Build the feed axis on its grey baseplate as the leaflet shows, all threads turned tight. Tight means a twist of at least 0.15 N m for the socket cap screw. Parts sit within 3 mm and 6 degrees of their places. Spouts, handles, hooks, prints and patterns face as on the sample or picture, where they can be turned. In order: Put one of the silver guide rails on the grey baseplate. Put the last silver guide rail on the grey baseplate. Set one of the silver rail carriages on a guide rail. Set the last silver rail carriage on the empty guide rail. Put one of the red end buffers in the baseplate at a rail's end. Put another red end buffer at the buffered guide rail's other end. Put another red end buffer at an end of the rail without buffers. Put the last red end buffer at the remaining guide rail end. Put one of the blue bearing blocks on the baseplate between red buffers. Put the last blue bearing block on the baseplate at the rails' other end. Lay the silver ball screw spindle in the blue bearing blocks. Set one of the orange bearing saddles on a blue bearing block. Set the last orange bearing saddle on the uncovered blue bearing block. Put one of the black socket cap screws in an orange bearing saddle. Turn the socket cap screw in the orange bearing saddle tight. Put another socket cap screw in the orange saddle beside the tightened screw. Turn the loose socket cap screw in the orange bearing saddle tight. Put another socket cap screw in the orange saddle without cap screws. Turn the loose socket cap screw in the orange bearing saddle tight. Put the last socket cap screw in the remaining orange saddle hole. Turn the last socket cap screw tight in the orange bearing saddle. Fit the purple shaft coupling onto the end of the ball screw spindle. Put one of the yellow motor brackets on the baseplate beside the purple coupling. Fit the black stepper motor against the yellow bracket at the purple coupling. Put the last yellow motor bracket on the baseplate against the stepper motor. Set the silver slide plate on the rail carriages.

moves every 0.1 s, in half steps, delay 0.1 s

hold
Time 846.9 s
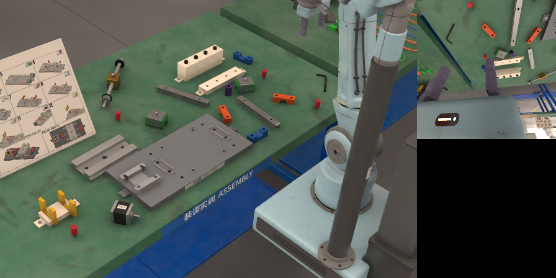C540 R579742666500600500428501431072e589662589

R500496500
R500490500
R500490500
hold
hold
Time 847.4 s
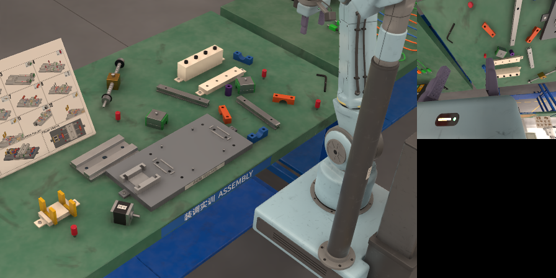C540 R579740666500600500428501431072e590662589

hold
B500505500
B500516500
B500526500
B500526500
B500515499
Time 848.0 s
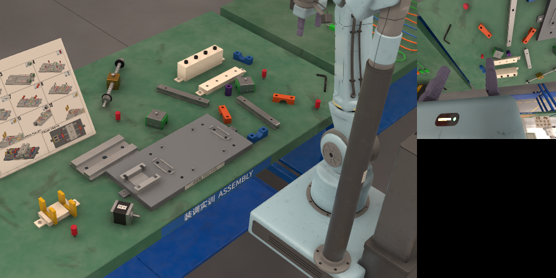C540 R575741662500600500428500431072e585662585

hold
hold
hold
hold
hold
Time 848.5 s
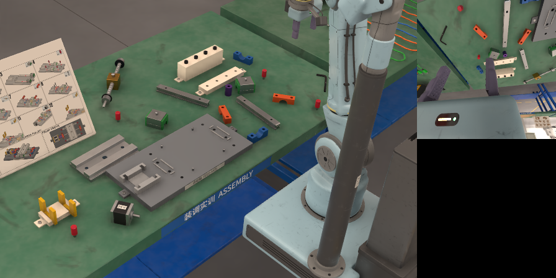C540 R572741659500600500427501431072e583662582

R497506499
R493516498500500500460
R482538496500502500460
R473560495500502500460
R468576492500504500461
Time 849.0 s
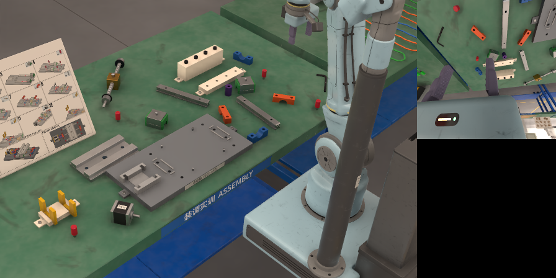C540 R569747658500600500427500432060e581662583

R463584490
R460588488500504500500
R461588490500504500500
R461590490500504500500
R461588490502504499500
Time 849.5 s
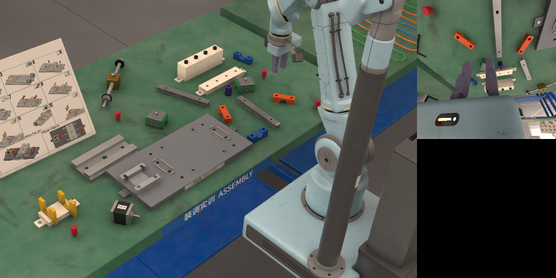C540 R558773655500600500424500435027e570668594

R461586490502504499500
R463586490500504500500
R470578492500504500500
R475566494
R483546495
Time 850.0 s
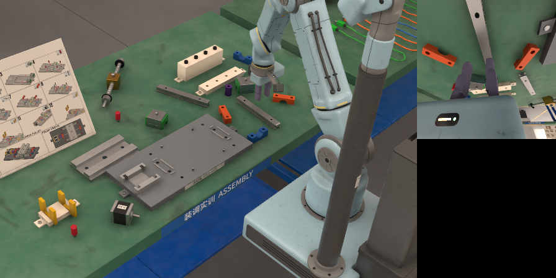C540 R549795653501600500422501437027e559677606

R493522498
hold
hold
hold
hold
R500504500
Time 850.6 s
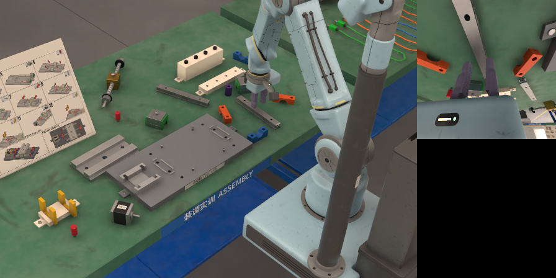C540 R548798652501600500422501437027e558679607

R499508498
R501516497
R501524497501502502500
R502530499
R503528501
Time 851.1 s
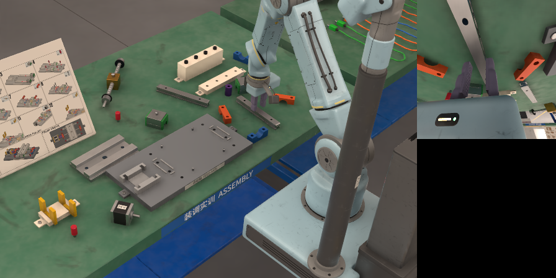C540 R548802652500600500422500438027e557680610

R501520502
R503510501
hold
hold
R500500500500500500473
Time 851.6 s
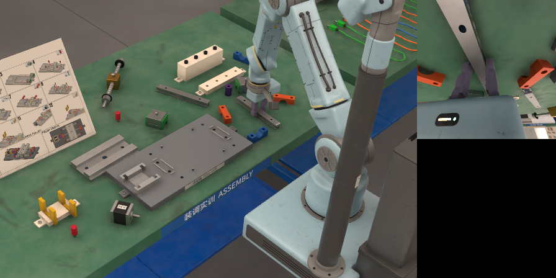C540 R548806652500600500421500438027e557683613

hold
hold
hold
hold
hold
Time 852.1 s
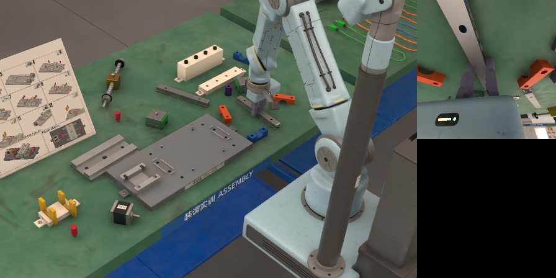C540 R548806652500600500421500438020e557683613

hold
hold
R500490500
R499478496500502500500
R491456486500510500500
R481438471500522500500
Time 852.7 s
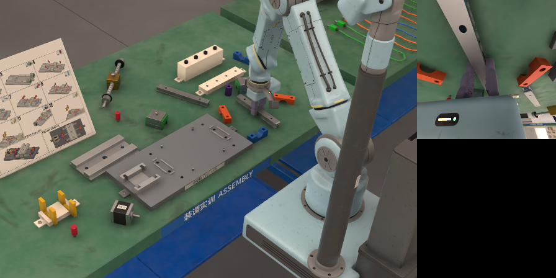C540 R548803651500600500420500439020e557680609

R462444445500540500500
R448462425500556500500
R438478412500566500500e455482412
R437492405498568501500e452492417
R435498404498570501500e457498418
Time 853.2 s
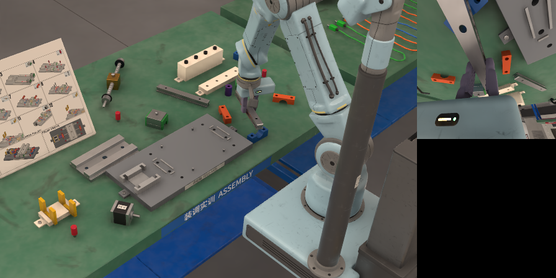C540 R535792633500600501401500483020e549673586

R437498410499566498500
R437498410499566498500
R437500410498568501500
R440500413498566501500
R443506416500562500500
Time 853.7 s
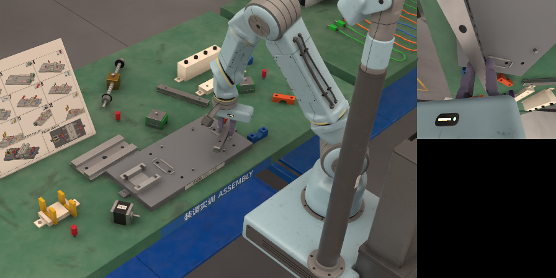C540 R518792608500600500412500547020e539674563

R452514430500550500500
R470520457498532501500
R487522481498514501500
R497512497500504500500
R500502500
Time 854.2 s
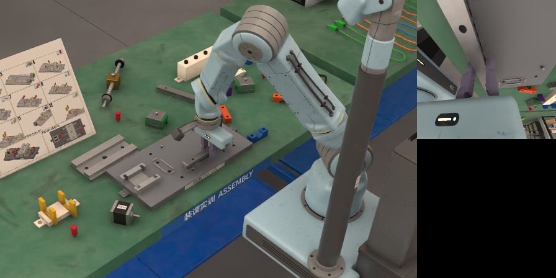C540 R509797594500600500432500573020e533679554

hold
hold
R503500501
R504504501
R504508499
R502508499
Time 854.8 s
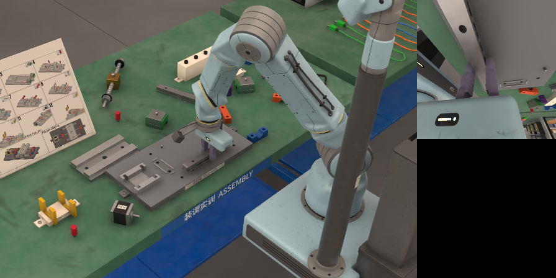C540 R510799594500600501432500573020e532679554

R500510500502500499500
R500510500
R500496500500500500500
hold
hold
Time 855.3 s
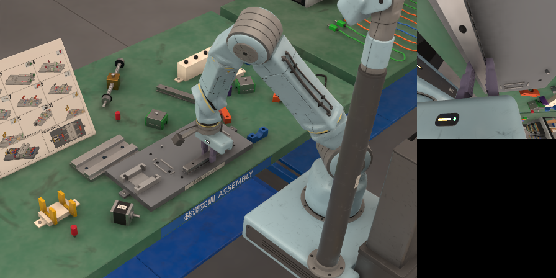C540 R510800594500600501432499573020e531680555

hold
hold
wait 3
R502500499499500498500
hold
hold
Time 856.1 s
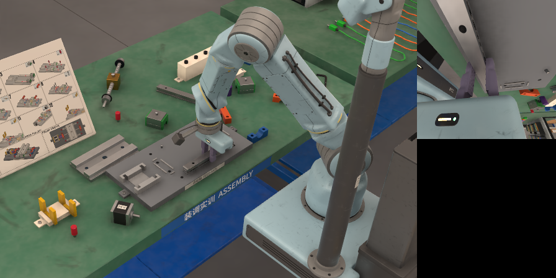C540 R510800594501600501432500573020e531680554

hold
R500500500
R500504500
R500506500
R501506502
R500506500
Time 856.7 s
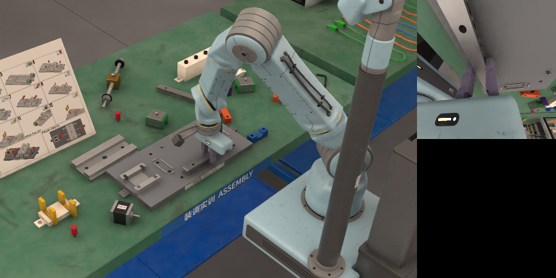C540 R510801594501600501432500573020e530681555

R500504500
hold
hold
R500498500
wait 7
R500500500500500500510
R500500500500500500507
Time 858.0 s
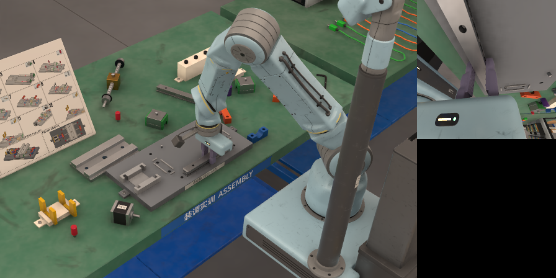C540 R510802594501600501432500573021e530681556

hold
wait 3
R498500501
R499496503
R499480504
R498464507500496500500
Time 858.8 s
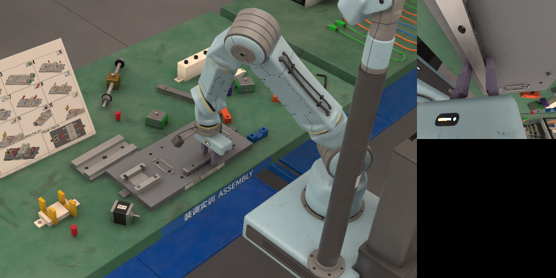C540 R510801595501600501432500573027e531680555

R493462528500480500500
R486470551500462500500
R480482577500444500500
R478492595500432500500
R475500604500426500500
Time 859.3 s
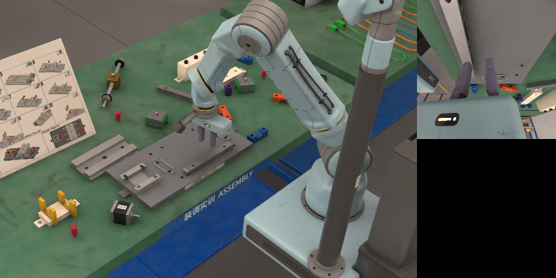C540 R506793608501600501411500546027e533679566

R475500604500424500500
R474500602501424502500
R475500604501422502500
R476500602500424500500
R473500600500426500500
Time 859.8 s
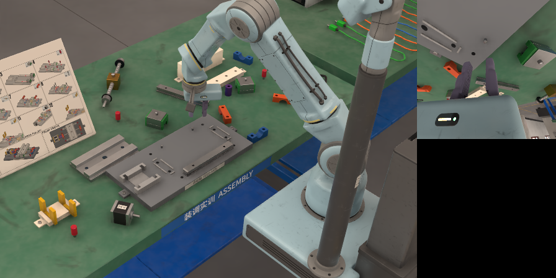C540 R499793637500600500403500475027e532686590

R473500605500424500500
R475502600501426502500
R477510593501430502500
R481518581500440500500
R487524553500460500500
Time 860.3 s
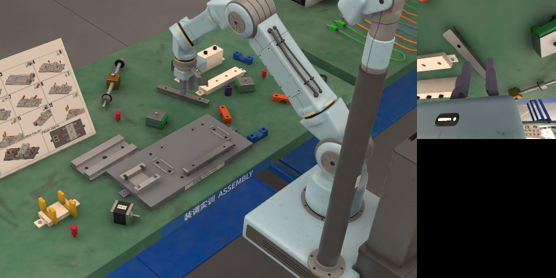C540 R492795664500600500442500419027e533698612

R492524526501480502500
R496514506501492502500
hold
hold
hold
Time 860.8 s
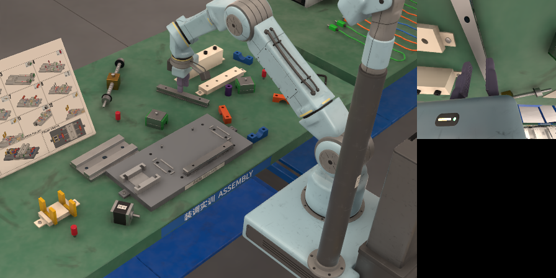C540 R491799669499600500454500411027e533702615

R500504500
R500508500
R500518500
R500526500
R500530500
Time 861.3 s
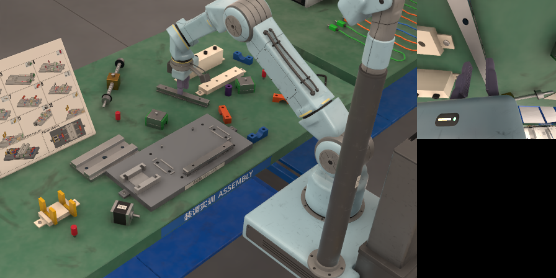C540 R491801669499600500454500411027e533703616

R501528502
R501520502
R501510502
R501502502502500499500
hold
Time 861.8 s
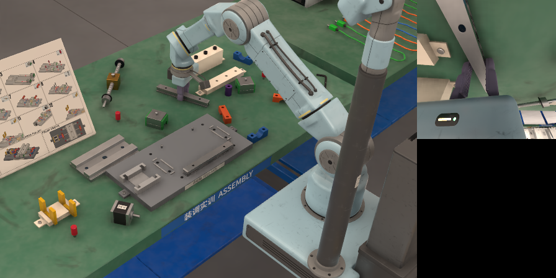C540 R491807670499600500454500411027e531706617

hold
R500500500500500500473
hold
hold
hold
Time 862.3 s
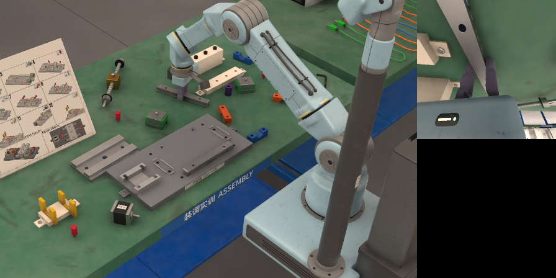C540 R491807670500600500454500411020e531706617

hold
hold
hold
hold
R499492498
R501480491500494500500
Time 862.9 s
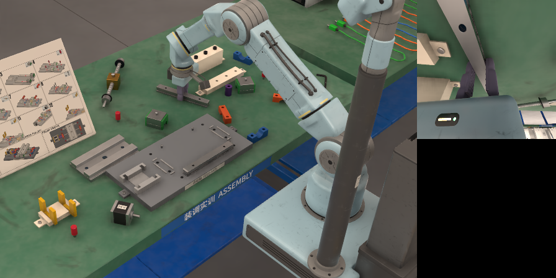C540 R491807670500600500454500411020e531706617

R499454466500478500500e508460470
R498434439500462500500
R498428410500444500500
R500440390500430500500
R501464381500426500500
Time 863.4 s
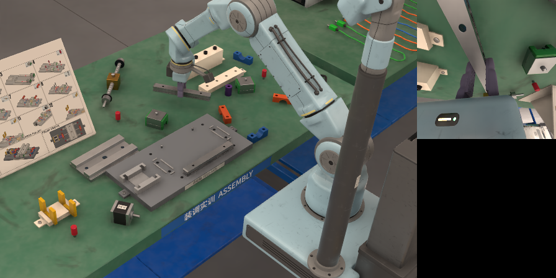C540 R491795657499600500480500402020e535694608

R499486382500426500500
R498496380500424500500
R500502386500428500500
R500520403500440500500
R501536423500454500500
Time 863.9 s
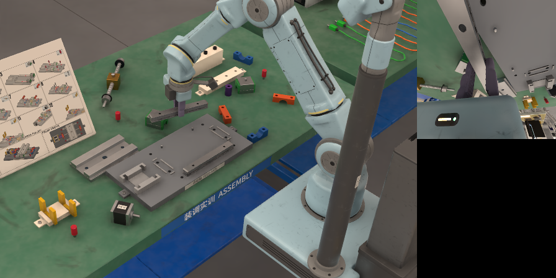C540 R491791622499600500554501416020e542680594

R499534456500472500500
R500524483
R501510497498498501500
hold
hold
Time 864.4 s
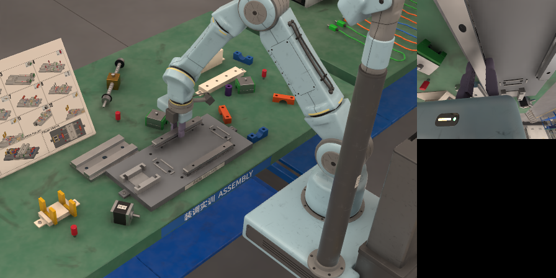C540 R491798613499600499569500427020e539682594

hold
hold
R501502502502500499500
R501506502
R500510500
R500510500
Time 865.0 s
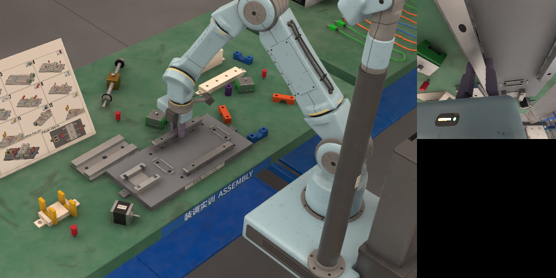C540 R491799614499600500569500427020e539682594

R500508500
R500508500
R500508500
R500506500
R500502500
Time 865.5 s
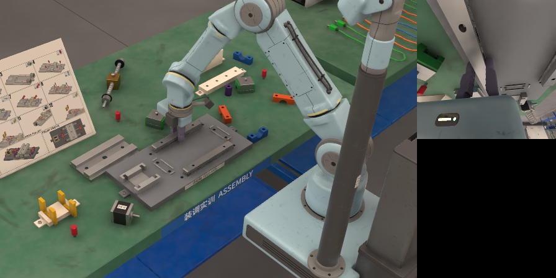C540 R491802614499600500568500427020e537684595

hold
hold
R500504500500500500510
R500504500500500500507
hold
hold
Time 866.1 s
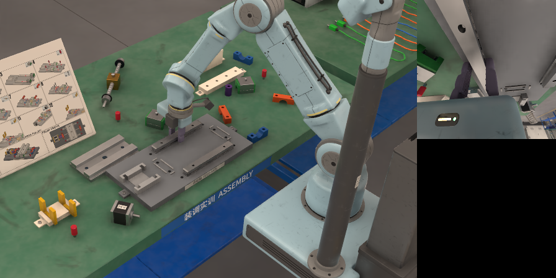C540 R491802614499600500568500427028e536685595

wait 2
R502500499
R501496497
R501484497
R503468503500502500500
R515454518500504500500
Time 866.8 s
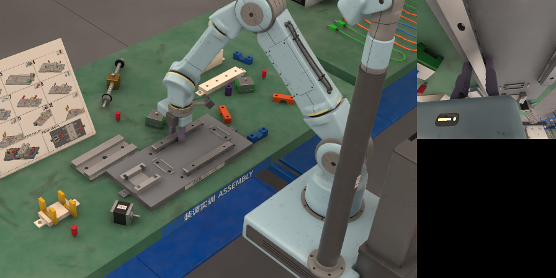C540 R491800613499600500568500427027e537684595

R530452536500508500524
R549464561500514500500
R564482580500520500500
R573494593498522501500
R576498596498524501500
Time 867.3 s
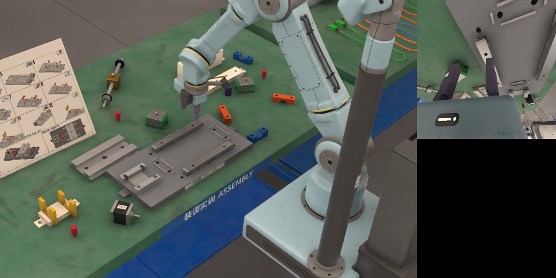C540 R503791629499600500558501419051e548678598

R574500597500524500500
R577500598502522499500
R578500596500522500500e528510539
R575500593500522500500e528514539
R573500595500522500500
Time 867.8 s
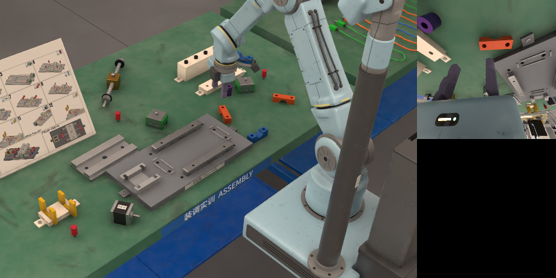C540 R526791659499600500537500407051e560680612

R573500595499522498500
R566500585500520500500
R556500570502518499500
R536502543502512499500
R515506520
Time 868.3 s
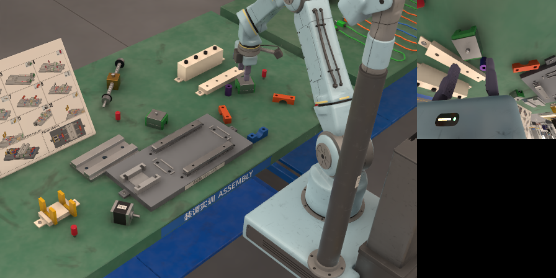C540 R543791679499600500520500402051e568686622

R505504507500502500500
R501500502
hold
hold
R500502500
R500506500
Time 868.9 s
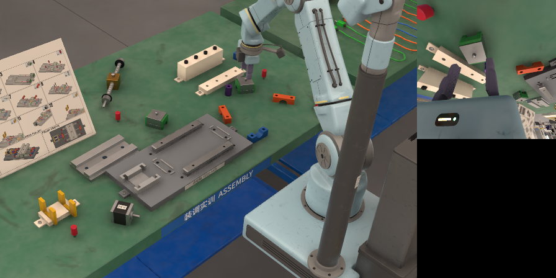C540 R543792680499600500520500402051e568686623

R501518502
R501528502
R500538500
R498540501
R499538503
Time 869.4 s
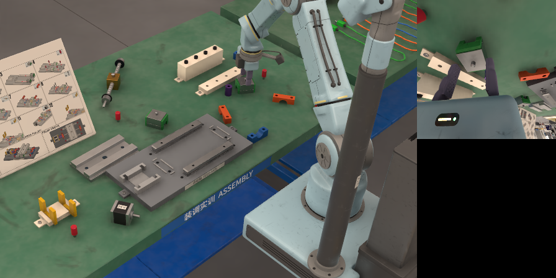C540 R543800681499600500519500402051e566690627

R499532503
R501520502502498499500
R501510502
R499502503500500500500
hold
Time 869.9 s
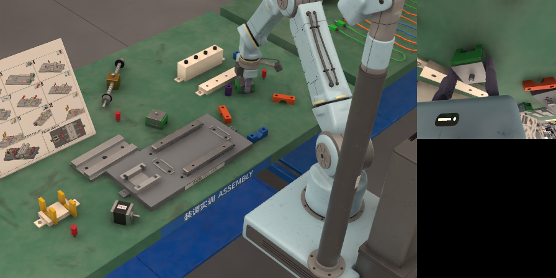C540 R543805681499600500520500402051e565693629

hold
R500500500500500500460
R500500500500500500460
R500500500500500500460
R500500500500500500490
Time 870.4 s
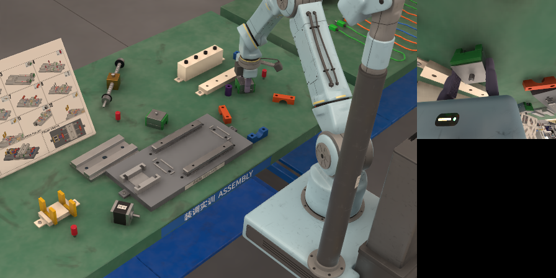C540 R543805681499600500520500402044e565693629

R500500500500500500490
R500500500500500500490
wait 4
R500494500
R499482498
R494456489500496500500
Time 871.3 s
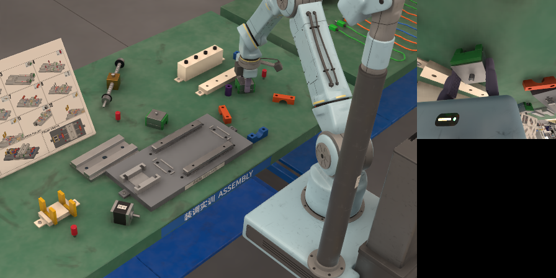C540 R543804681500600500520500402044e566693629

R485436476500492500500
R468430450500484500500
R454440423500474500500
R446460405502468499500
R439482396501464502500
